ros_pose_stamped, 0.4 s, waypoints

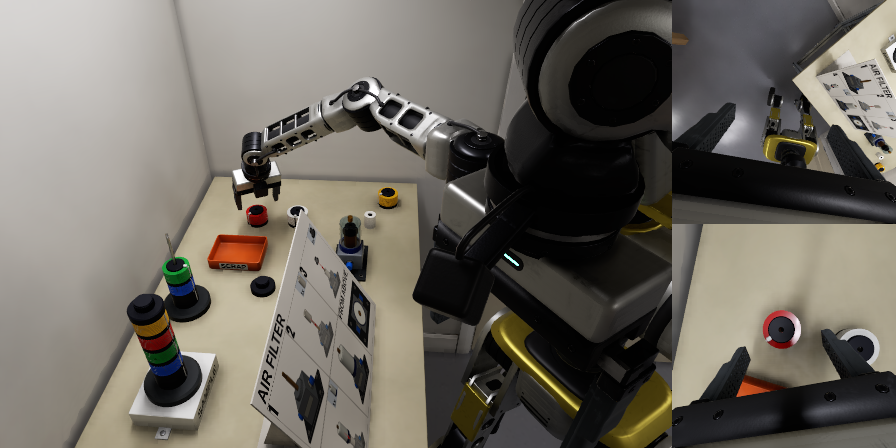R 227 -778 886, -6 -37 -93, -99 15 0, 86. L 382 132 1372, 0 0 -100, 0 -100 0, 110. Base. Camera 575 255 1655, -38 -68 -62, -86 51 -3
right_pose: {position: {x: 0.2272, y: -0.7784, z: 0.8860}, orientation: {x: 0.642, y: -0.743, z: 0.123, w: 0.144}}
right_gripper: {position: 0.0861}
left_pose: {position: {x: 0.3815, y: 0.1318, z: 1.3718}, orientation: {x: 1.000, y: 0.000, z: 0.000, w: 0.000}}
left_gripper: {position: 0.1100}
base: {forward: 0.0000, left: 0.0000, turn_left: 0.000}

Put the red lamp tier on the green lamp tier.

right_pose: {position: {x: 0.2265, y: -0.8042, z: 0.8217}, orientation: {x: 0.643, y: -0.741, z: 0.123, w: 0.146}}
left_pose: {position: {x: 0.3816, y: 0.1319, z: 1.3717}, orientation: {x: 1.000, y: 0.000, z: 0.000, w: 0.000}}
base: {forward: -0.0002, left: 0.0000, turn_left: 0.000}
